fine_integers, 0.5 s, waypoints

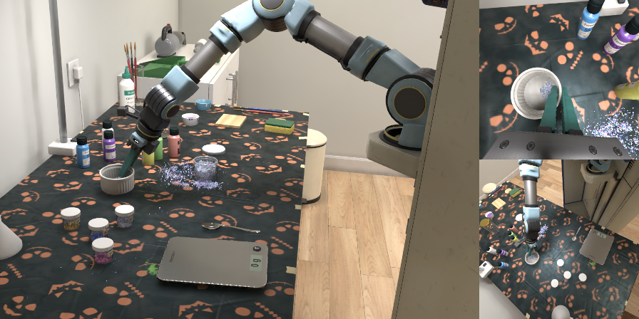R 609 -692 42, 26 -41 -87, -85 -53 -1, 8. Camera 1222 587 663, -57 -73 -38, -80 60 5
60920,-69177,4194,24704,-13727,6523,753

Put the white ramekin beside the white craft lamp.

60851,-69274,3244,24699,-13752,6532,0
